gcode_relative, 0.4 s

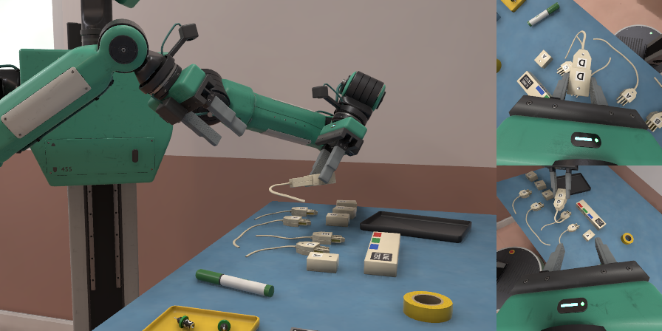R 514 194 232, -11 76 -64, 88 37 29, 61. L 395 416 133, 21 -56 -80, -97 -6 -22, 40. Camera 1339 -6 288, -95 28 -13, 28 96 0

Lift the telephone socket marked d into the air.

T1 G91 G1 X-20.6 Y54.4 Z-11.1 A-1.5 B-3.6 C4.0 S61.3
T2 G91 G1 X32.1 Y-25.4 Z23.4 A-0.7 B-4.4 C14.3 S29.8
